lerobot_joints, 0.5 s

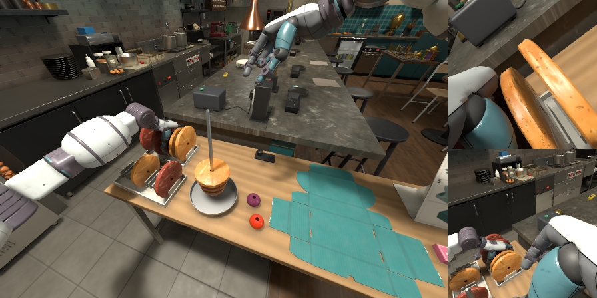R joints 147 51 -101 110 115 -46 44, 665 -27 501, -25 52 -82, 91 42 0, 30, tips 21 23 153, 21 93 155, 9 54 93. L joints 78 50 -49 87 58 -60 9, 856 349 87, 2 3 -100, -95 31 -1, 119, tips 21 15 149, 30 -121 156, 5 -137 152. Torso joints 432. Base. Head 6 41. Camera 221 8 624, 75 8 -66, 10 -99 0
{"right_j1.pos": 146.7, "right_j2.pos": 51.1, "right_j3.pos": -100.6, "right_j4.pos": 110.1, "right_j5.pos": 115.5, "right_j6.pos": -46.4, "right_j7.pos": 43.7, "right_grip.pos": 25, "right_thumb_x.pos": 21.2, "right_thumb_y.pos": 23.0, "right_thumb_z.pos": 153.4, "right_index_x.pos": 21.5, "right_index_y.pos": 93.0, "right_index_z.pos": 155.1, "right_middle_x.pos": 8.7, "right_middle_y.pos": 54.1, "right_middle_z.pos": 93.1, "left_j1.pos": 78.1, "left_j2.pos": 50.4, "left_j3.pos": -49.1, "left_j4.pos": 86.9, "left_j5.pos": 57.6, "left_j6.pos": -59.6, "left_j7.pos": 9.5, "left_grip.pos": 100, "left_thumb_x.pos": 21.2, "left_thumb_y.pos": 14.8, "left_thumb_z.pos": 149.4, "left_index_x.pos": 30.4, "left_index_y.pos": -121.0, "left_index_z.pos": 156.3, "left_middle_x.pos": 5.3, "left_middle_y.pos": -137.0, "left_middle_z.pos": 152.4, "t1.pos": 432.2, "forward.pos": 0.0, "left.pos": 0.0, "turn_left.pos": 0.0, "pan.pos": 5.8, "tilt.pos": 41.3}

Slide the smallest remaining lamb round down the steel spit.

{"right_j1.pos": 146.8, "right_j2.pos": 51.2, "right_j3.pos": -100.6, "right_j4.pos": 110.2, "right_j5.pos": 115.5, "right_j6.pos": -46.4, "right_j7.pos": 43.8, "right_grip.pos": 25, "right_thumb_x.pos": 21.0, "right_thumb_y.pos": 22.9, "right_thumb_z.pos": 153.6, "right_index_x.pos": 21.4, "right_index_y.pos": 92.2, "right_index_z.pos": 154.9, "right_middle_x.pos": 8.7, "right_middle_y.pos": 54.1, "right_middle_z.pos": 93.3, "left_j1.pos": 78.9, "left_j2.pos": 50.8, "left_j3.pos": -48.7, "left_j4.pos": 87.7, "left_j5.pos": 57.9, "left_j6.pos": -61.0, "left_j7.pos": 10.1, "left_grip.pos": 89, "left_thumb_x.pos": 21.2, "left_thumb_y.pos": 0.9, "left_thumb_z.pos": 152.4, "left_index_x.pos": 29.3, "left_index_y.pos": -117.9, "left_index_z.pos": 156.9, "left_middle_x.pos": 6.3, "left_middle_y.pos": -118.8, "left_middle_z.pos": 155.5, "t1.pos": 432.1, "forward.pos": 0.0, "left.pos": -0.1, "turn_left.pos": 0.0, "pan.pos": 5.9, "tilt.pos": 41.2}
